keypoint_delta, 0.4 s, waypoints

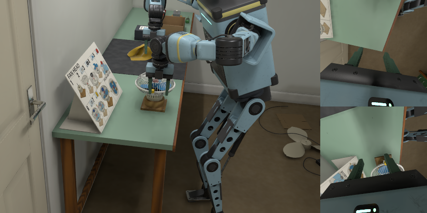R 8 782 2002, -2 99 -13, 99 0 -11, 60. L 39 783 1553, 0 100 0, 99 0 -10, 60. Base. Camera 991, 3 48 88, 100 -6 0

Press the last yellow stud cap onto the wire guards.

R482499517504503529504503529 L500500500
